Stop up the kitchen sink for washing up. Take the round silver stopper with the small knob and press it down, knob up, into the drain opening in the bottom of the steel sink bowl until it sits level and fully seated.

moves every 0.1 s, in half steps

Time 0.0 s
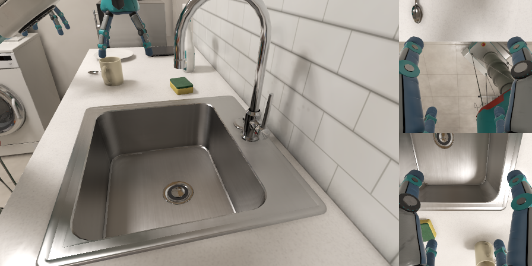C533 R453537405501600500415501552126t500427623i572500623m500572623r428500623e438503336 L369540470499600501585501447126t500573623i573500623m500427623r427500623e302506484

R500498498t500501500i499500500m500499500r501500500 L500498498
R502500500500498500500t500509500i491500500m500491500r509500500
R508502500498494498500t500512500i488500500m500488500r512500500
R518504501496486498500t500511499i489500499m500489499r511500499
R526508503494478498500t500508499i490500499m500490499r510500499e509506516
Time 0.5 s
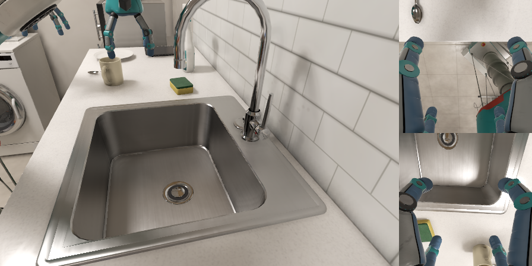C533 R456538405502600497411503545105t500440623i559500623m500559623r441500623e439503337 L369540470499600501585501447126t500573623i573500623m500427623r427500623e302506484

R534514505494472496500t500506500i489500500m500489500r511500500e509506520
R542518507492468494500t500505500i488500500m500488500r512500500
R544518507492466494500t500505500i488500500m500488500r512500500
R544518507492466494500t500506500i488500500m500488500r512500500
R544518507492466494500t500508500i488500500m500488500r512500500
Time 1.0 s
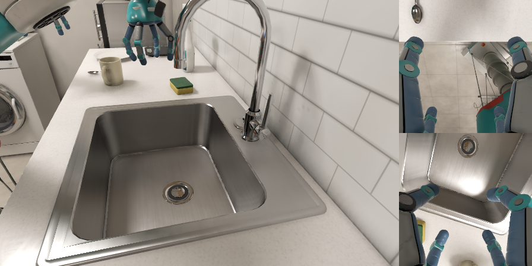C533 R468543408508599491402509515079t500449623i542500623m500542623r458500623e441503344 L369540470499600501585501447126t500573623i573500623m500427623r427500623e302506484

R544518507492464494500t500509500i488500500m500488500r512500500
R544518507492464494500t500509500i495500500m500495500r505500500
R542518507492466494500t500511500i495500500m500495500r505500500
R544518507492466494500t500512500
R544518507490464494500t500506499i488500497m500488497r512500497
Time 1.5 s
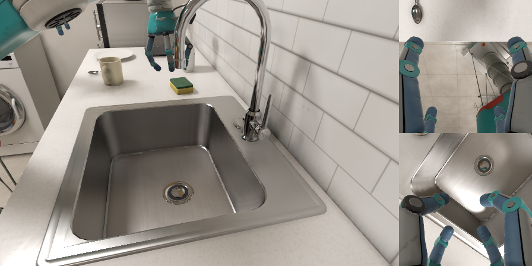C533 R481549410516598486403513481053t500466623i533500623m500533623r467500623e442504350 L369540470499600501585501447126t500573623i573500623m500427623r427500623e302506484

R544518507490464494500t500502500i498500500m500498500r502500500
R544518505492466494500t500506499i493500498m500493498r507500498
R542518505492466496500t500502500i504500501m500504501r496500501e503502520 L498496498
R542518507492466494500
R542516507492464494500t500499501
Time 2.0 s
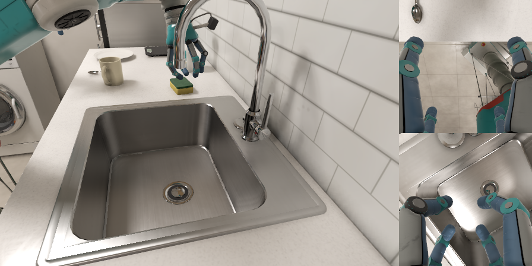C533 R493555412525596484415514449048t500469623i530500623m500530623r470500623e443505356 L369540470499600501585501447126t500573623i573500623m500427623r427500623e302506484

R544518505492464494500
R546518504492466494500
R546520506492466494500
R554524502492466494500
R566532496492468496500
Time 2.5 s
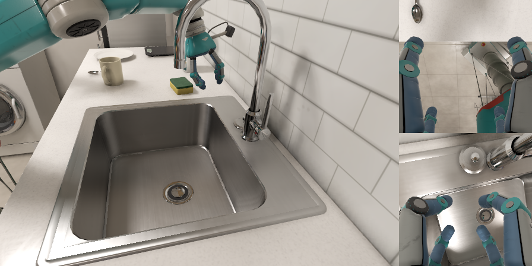C533 R508562414534593486437511423049t500469623i531500623m500531623r469500623e445509362 L369540470499600501585501447126t500573623i573500623m500427623r427500623e302506484

R570538490494474496500
R567540484496484496500
R553532484498492498500
R538522487
R522512491
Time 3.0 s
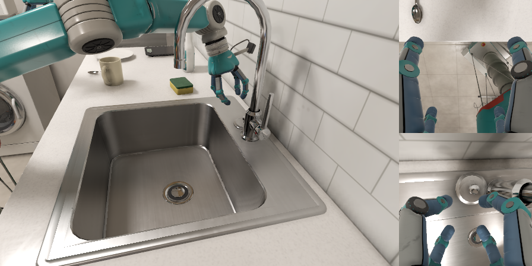C533 R523572411536592487446510416049t500469623i531500623m500531623r469500623e448518369 L369540470499600501585501447126t500573623i573500623m500427623r427500623e302506484

hold
hold
hold
hold
hold
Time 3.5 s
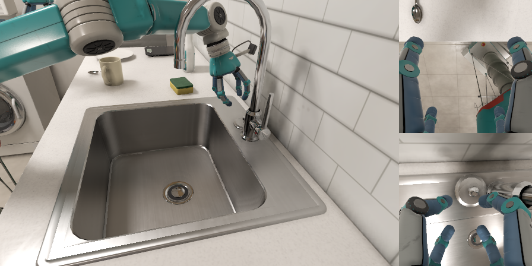C533 R523572411537592487446510416049t500469623i531500623m500531623r469500623e449519369 L369540470499600501585501447126t500573623i573500623m500427623r427500623e302506484

hold
R498494496
hold
hold
hold
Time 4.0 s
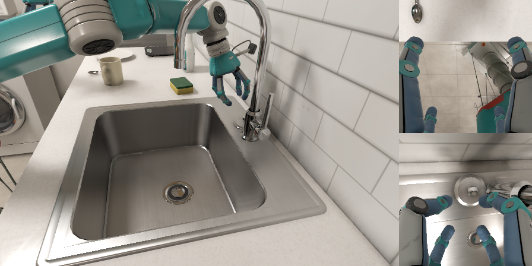C533 R523571410537592487446510416049t500469623i531500623m500531623r469500623e449518369 L369540470499600501585501447126t500573623i573500623m500427623r427500623e302506484

R506504496t500506500i496500500m500496500r504500500
R512514492502500498500
R514520490502502496500t500506500i495500500m500495500r505500500
R516522487t500504500i496500500m500496500r504500500
R516522489502502498500t500503500i496500500m500496500r504500500
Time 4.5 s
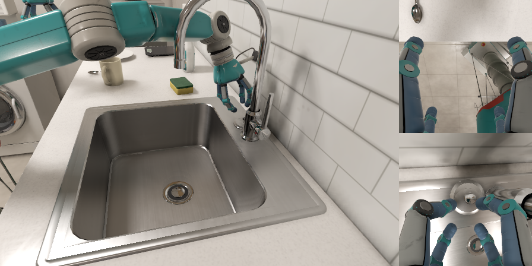C533 R527577408538592488446512417036t500476623i526500623m500526623r474500623e449521369 L369540470499600501585501447126t500573623i573500623m500427623r427500623e302506484

R516522489502502498500t500502499i498500499m500498499r502500499
R516518487t500507497i491500497m500491497r509500497
R514516490t500502500i498500500m500498500r502500500
R512516492502500498500t500505498i494500498m500494498r506500498
R510514492t500497502i502500502m500502502r498500502
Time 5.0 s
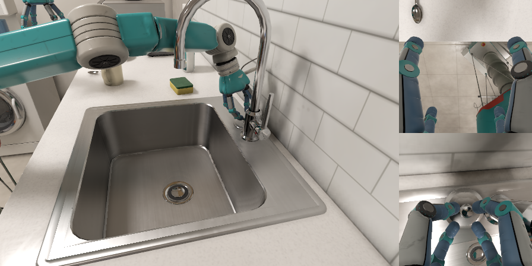C533 R531583406539591489445513418025t500482622i520500621m500520621r480500621e450526370 L369540470499600501585501447126t500573623i573500623m500427623r427500623e302506484

R510512492
R508510494
R504506496t500498500
hold
hold
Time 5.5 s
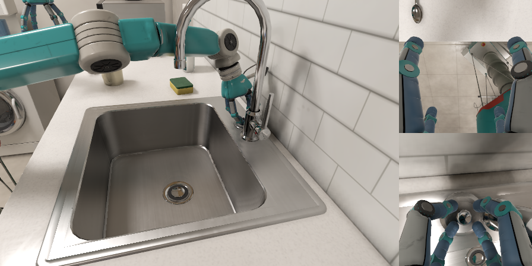C533 R532585405539591489445514418031t500477623i522500623m500522623r478500623e451528371 L369540470499600501585501447126t500573623i573500623m500427623r427500623e302506484

hold
Rt500504500i495500500m500495500r504500500
Rt500505500r505500500
Rt500505500i494500500m500494500r505500500
Rt500505500i494500500m500494500r505500500
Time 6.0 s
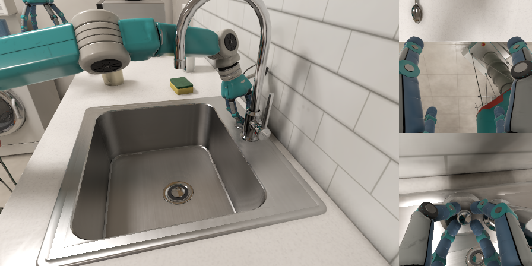C533 R532585405539591489445514418021t500482623i517500624m500517624r482500623e451528371 L369540470499600501585501447126t500573623i573500623m500427623r427500623e302506484

Rt500505500i494500500m500494500r505500500
Rt500503500i494500500m500494500r501500500
Rt500502499i496500498m500496498r504500498
Rt500506497i491500495m500491495r510500495
R498496498t500505497i493500496m500493496r509500496
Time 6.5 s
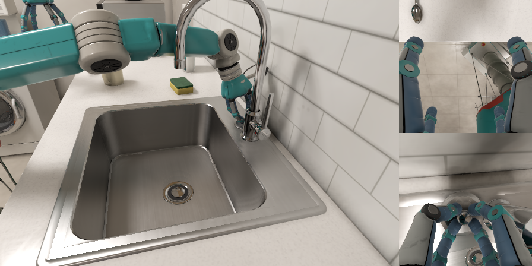C533 R532585405539591489445514418016t500484623i514500623m500514623r483500623e451528371 L369540470499600501585501447126t500573623i573500623m500427623r427500623e302506484

R496486502
R492474506i494500497r508500497
R486466512
R482460515
R484462513
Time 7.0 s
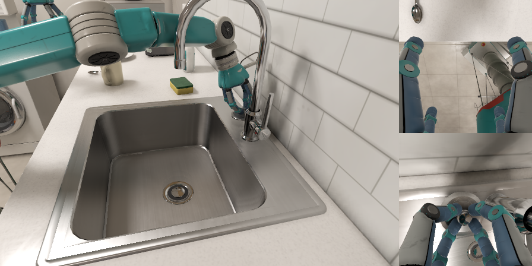C533 R529578408539591489445514418017t500484623i514500623m500514623r483500624e450524371 L369540470499600501585501447126t500573623i573500623m500427623r427500623e302506484

R488470508
R494484504t500505498i493500497r508500496
Rm499493496
Rr509500496
Rm499492496
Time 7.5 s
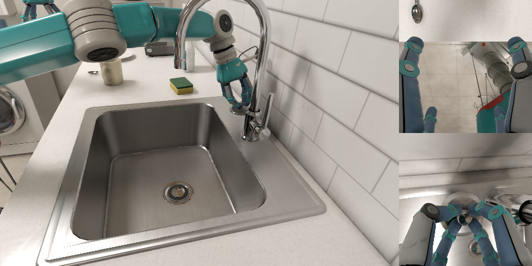C533 R528575409539591489445514418017t500484623i514500623m500514623r484500623e449522371 L369540470499600501585501447126t500573623i573500623m500427623r427500623e302506484

R496496500
R486496506
R474494513e496478494
R455492524
R435492534500502502500
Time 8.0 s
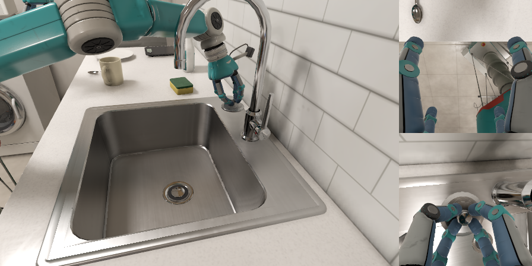C533 R521574413539591489445514418016t500484623i514500623m500514623r484500623e448518369 L369540470499600501585501447126t500573623i573500623m500427623r427500623e302506484

R421494537m499493497
R415498537500500502500
R409508523e497486470
R408520505500500504500e501496462
R419532481
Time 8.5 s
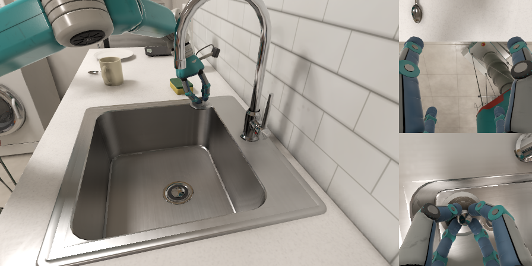C533 R497578419538592488444512418017t500484623i514500623m500514623r484500623e447513361 L369540470499600501585501447126t500573623i573500623m500427623r427500623e302506484

R433544458
R448550442498500502500
R460554433498500504500
R466556427
R469554425
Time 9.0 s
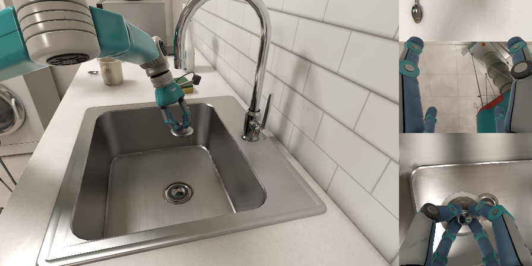C533 R485593402536592487444511418017t500484623i514500623m500514623r484500623e447517345 L369540470499600501585501447126t500573623i573500623m500427623r427500623e302506484

R471554425500500502500
R472552427
R474548433500500502500
R476542441i493499496m499493497r509499496
R482532455i493499496m499493497r509499496
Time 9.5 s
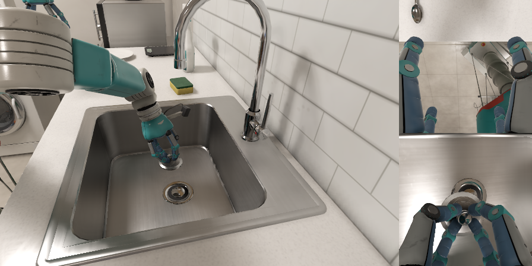C533 R478607384535593487444510418016t500484623i514500623m500514623r484500623e444522329 L369540470499600501585501447126t500573623i573500623m500427623r427500623e302506484

R489520470i493499496m499493497r508499496
R493508484t500506497i493499497m499493497r508499496
Ri493499497m499493497r509499496
Ri493499497m499493497r509499496
Rt500505498i493499497m499493497r508499496
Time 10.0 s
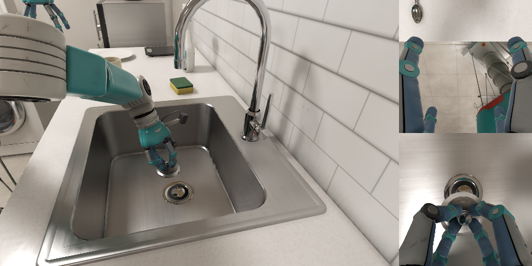C533 R478609381535593487444510418016t500485623i514500623m500515623r484500623e443523326 L369540470499600501585501447126t500573623i573500623m500427623r427500623e302506484

R500498500i493499497m499493497r508499496
R506510498i493499497m499493497r508499496
R512522492i493499497m499493497r508499496
R520538487i493499497m499493497r508499496e508510510
R524548487502500498500i493499497m498493497r508499496
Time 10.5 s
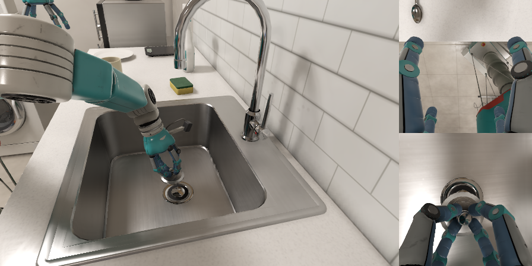C533 R481616379535593487444510418016t500484623i514500623m500514623r484500623e444524328 L369540470499600501585501447126t500573623i573500623m500427623r427500623e302506484

R522548487i493499497m498493497r508499497
R516538491i493499497m498493497r508499497
R508532494i493499497m498493497r509499496
R504528496i494499497m498493497r509499496
R502520498502500500500i494499497m498493497r509499496
